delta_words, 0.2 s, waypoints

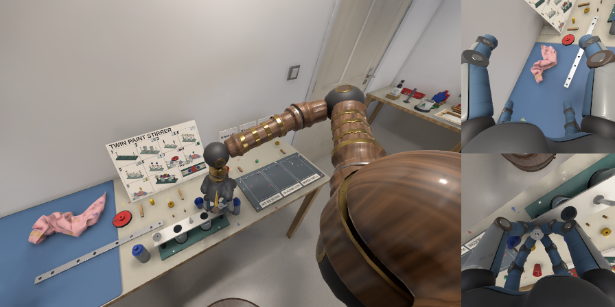R -41 663 395, 0 100 -2, -68 2 73, 22, tips 0 -25 177, 21 1 177, 3 17 178, -20 1 178. L -718 467 116, 15 54 83, 99 -12 -10, 195, tips 0 110 179, 110 0 179, 0 -110 179, -110 0 179. Base. Camera 777, 0 68 73, 100 0 0

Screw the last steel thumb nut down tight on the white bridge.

R right 3 up 1 near 4 cw 24 tipright 1 close 14t500520489i471498481m491468478r531497479 L right 0 tipaway 0m500500500r500500500 B500500500
